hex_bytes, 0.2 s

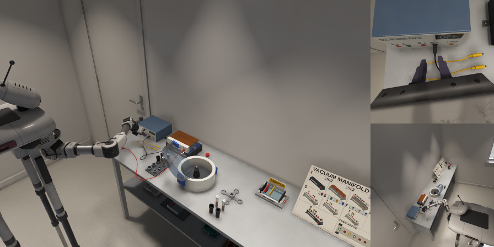R -347 1094 1629, 30 81 50, 87 -2 -49, 29. Base. Camera 1177, 0 52 85, 100 1 0

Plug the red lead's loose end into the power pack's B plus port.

6F577A72E9B07E95A7BD3800800800
